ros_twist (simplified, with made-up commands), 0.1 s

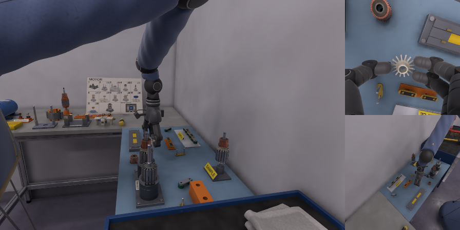R 672 34 52, 1 1 -100, 4 100 1, 37, tips 0 -31 159, 15 28 160, -15 29 160. Base. Camera 373 -699 417, 46 85 -28, 88 -46 4

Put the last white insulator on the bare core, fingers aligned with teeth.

twist: {linear: {x: -0.052, y: -0.119, z: 0.175}, angular: {x: -0.09, y: -0.01, z: 0.56}}
gripper: {position: 0.022}
thumb: {thumb_x: 0.000, thumb_y: 0.000, thumb_z: 0.000}
index: {index_x: 0.000, index_y: 0.000, index_z: 0.000}
middle: {middle_x: 0.000, middle_y: 0.000, middle_z: 0.000}
cmd_vel: {linear: {x: 0.000, y: 0.000}, angular: {z: 0.00}}
